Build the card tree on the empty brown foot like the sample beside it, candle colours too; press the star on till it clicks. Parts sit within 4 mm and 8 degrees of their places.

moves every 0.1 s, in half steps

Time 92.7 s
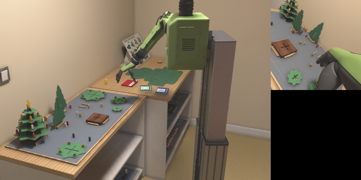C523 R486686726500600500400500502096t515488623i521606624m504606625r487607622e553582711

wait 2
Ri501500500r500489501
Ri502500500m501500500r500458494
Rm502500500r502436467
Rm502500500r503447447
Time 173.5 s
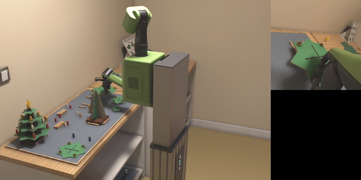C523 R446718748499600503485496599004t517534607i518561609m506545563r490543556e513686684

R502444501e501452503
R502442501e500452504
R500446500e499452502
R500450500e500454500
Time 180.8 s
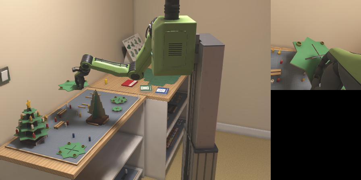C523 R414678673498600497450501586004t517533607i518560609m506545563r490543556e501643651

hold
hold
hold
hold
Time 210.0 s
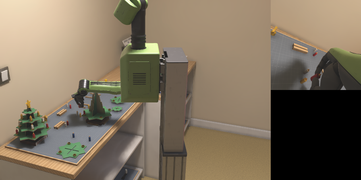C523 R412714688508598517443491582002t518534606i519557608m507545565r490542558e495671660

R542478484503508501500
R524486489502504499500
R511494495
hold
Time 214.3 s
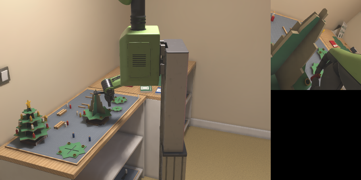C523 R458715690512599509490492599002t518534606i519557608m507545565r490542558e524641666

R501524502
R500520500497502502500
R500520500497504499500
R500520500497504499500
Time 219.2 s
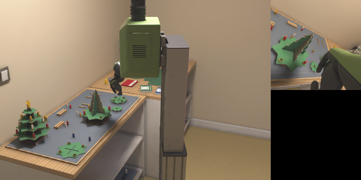C523 R473684663520598509446503584013t517527607i518567608m507544574r490540566e530605679

B500500529
R497500499 B500500538
B500500545
B500500552
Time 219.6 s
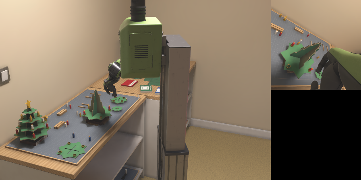C523 R463684658519598511438503578013t517527607i518567608m507544574r490540566e519605680

R499498498 B500500559
B500500566
B500500572
B500500577
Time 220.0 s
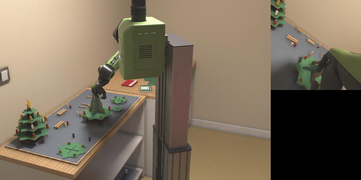C523 R447684646516598514425503566013t517527607i518567608m507544574r490540566e497606678

R499500498 B500500581
R500500498 B500500583
R500500498500498500500 B500500585
B500500587
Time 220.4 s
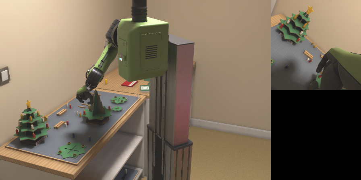C523 R429684627513598518411503546013t517527607i518567608m507544574r490540566e471606671

B500500588
B500500587
B500500585
B500500582
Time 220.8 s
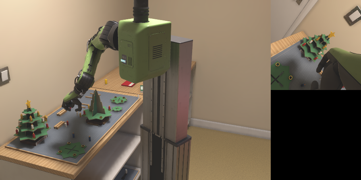C523 R415684604508598520403503522013t517527607i518567608m507544574r490540566e445606656

B500500578
B500500573
B500500568
B500500562
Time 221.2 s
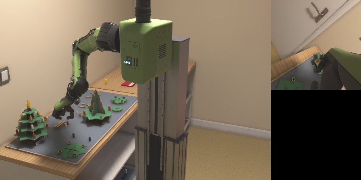C523 R409684581503598522400503501013t517527607i518567608m507544574r490540566e427606639

B500500554
B500500547
B500500539
R501500503 B500500531
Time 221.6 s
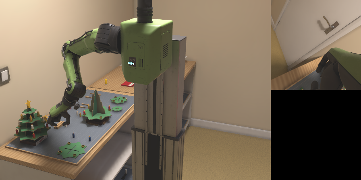C523 R407684566500598522401503487013t517527607i518567608m507544574r490540566e417606626

B500500521
R501500503500502500500 B500500512
B497500504
B486500501
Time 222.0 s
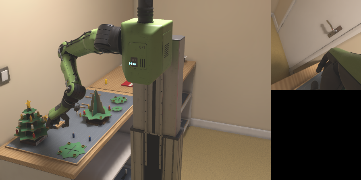C523 R407684562500598522401503483013t517527607i518567608m507544574r490540566e415606622

B470500500
B458500500
B455500500
B463500500
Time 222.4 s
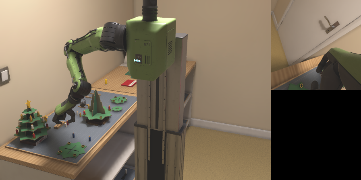C523 R414684576500598522401503484013t517527607i518567608m507544574r490540566e421606635

B479500500
B494500495
B501500484
B502500469
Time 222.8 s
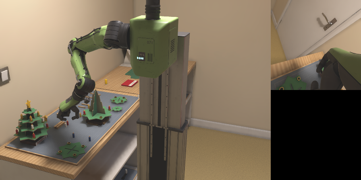C523 R415684581500598522401503485013t517527607i518567608m507544574r490540566e424605641

R503498507 B501500454
B500500442
B499500432
B499500426
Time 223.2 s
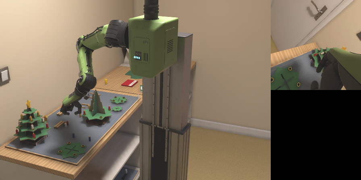C523 R417684600503598521400503500013t517527607i518567608m507544574r490540566e434605656

B500500423
R500500500 B500500423
R501500503 B500500425
B500500431
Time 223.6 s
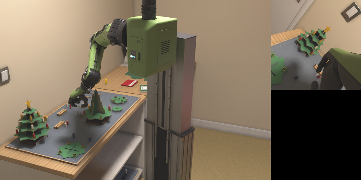C523 R424684622508598520403503522013t517527607i518567608m507544574r490540566e452604674

B500500440
B500500451
R498500496 B500500464
B500500479
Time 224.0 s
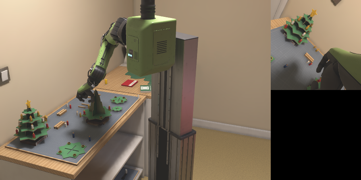C523 R431684637511598519407503536013t517527607i518567608m507544574r490540566e467605684

R498500498
hold
hold
hold
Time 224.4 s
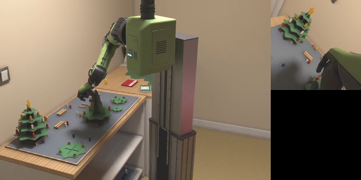C523 R432684638511598519407503538013t517527607i518567608m507544574r490540566e469605684

hold
hold
R492508502500496500500
R482520505500492498500
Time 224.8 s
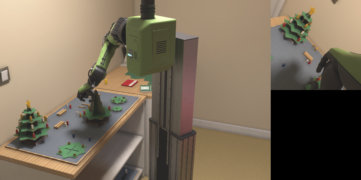C523 R430685638511598519407503536013t517527607i518567608m507544574r490540566e468605684

R464538511502484498500
R449554516502478496500
R435566525504472496500
R427572533504466496500
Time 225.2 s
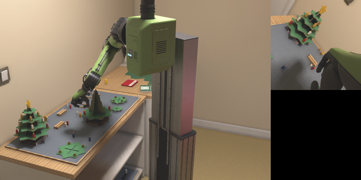C523 R420697642510597523402506520013t517527607i518567608m507544574r490540566e470610683

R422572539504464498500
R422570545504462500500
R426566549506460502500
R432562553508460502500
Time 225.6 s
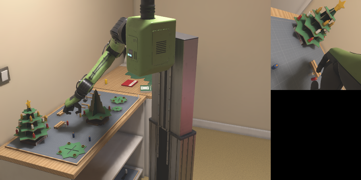C523 R405712652504596529400506493013t517527607i518567608m507544574r490540566e471617679

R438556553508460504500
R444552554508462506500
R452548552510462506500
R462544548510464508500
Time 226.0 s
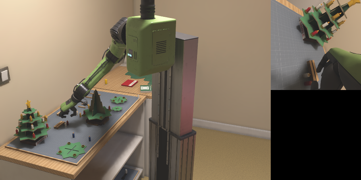C523 R394723663491593535406504467013t517527607i518567608m507544574r490540566e471625675

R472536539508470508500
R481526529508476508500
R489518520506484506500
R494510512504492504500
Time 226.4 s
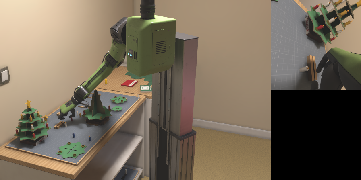C523 R391728669482591537412501453013t517527607i518567608m507544574r490540566e470630670

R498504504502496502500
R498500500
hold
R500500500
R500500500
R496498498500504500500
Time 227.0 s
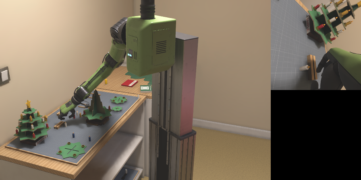C523 R390728669481591537412501452013t517527607i518567608m507544574r490540566e470631670

R490496496500510500500
R482494493498516500500
R476490491498524500500
R470486489498532500500
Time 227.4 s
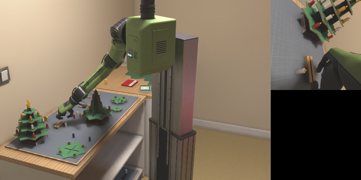C523 R387727668485591538408501462013t517527607i518567608m507544574r490540566e469632668

R467482485498536500500
R467480485496536502500
R469476485496536502500
R471474485496538502500
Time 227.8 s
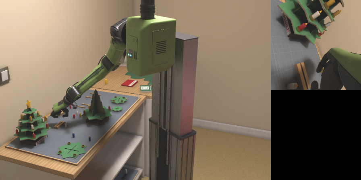C523 R382724666493592538401500483013t517527607i518567608m507544574r490540566e465634665

R473472485496538502500
R475470485496538504500
R477470485496536504500
R481468483496536504500
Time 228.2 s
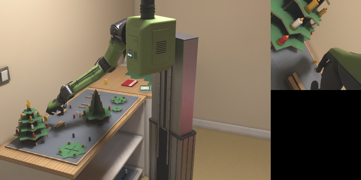C523 R376717662502593536401497514013t517527607i518567608m507544574r490540566e460635662

R483466483498536504500
R485464483498538504500
R487464483496538506500
R489464484496536506500
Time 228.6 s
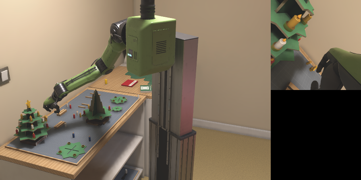C523 R373710658508594532408494540013t517527607i518567608m507544574r490540566e456636658

R491464484498532504500
R495468486498528504500
R498474490498522504500
R498482494500516502500
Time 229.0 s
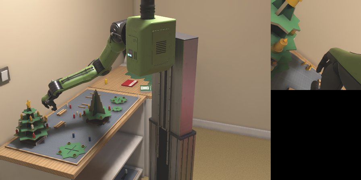C523 R372704655511595528419492558013t517527607i518567608m507544574r490540566e453637656

R498488496500510500500
hold
hold
hold
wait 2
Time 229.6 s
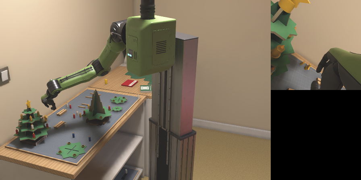C523 R372703655512595527421492561013t517527607i518567608m507544574r490540566e452637655

R502500502
hold
hold
hold
B500500495
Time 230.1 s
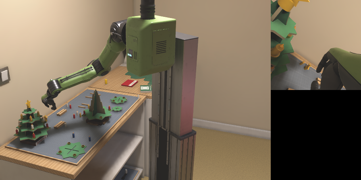C523 R372703655512595528421492561013t517527607i518567608m507544574r490540566e452637655

B500500482
B500500464
R502500502 B500500447
R502500504 B500500437
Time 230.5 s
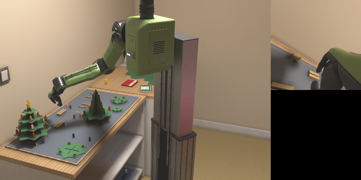C523 R381703671515595526429492570013t517527607i518567608m507544574r490540566e459637661

R502500504 B500500434
B500500439
B500500450
B500500466
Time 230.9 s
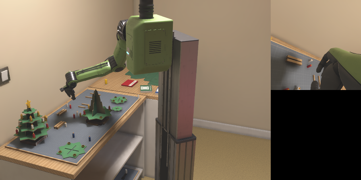C523 R398703694519595523441492580013t517527607i518567608m507544574r490540566e474637671

R499498496 B500500485
R497498497
R497498497
hold
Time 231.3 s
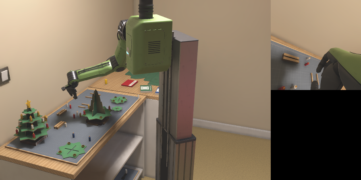C523 R399703695519595523442492581013t517527607i518567608m507544574r490540566e476637672

hold
hold
R500500500
R500508500e500510500
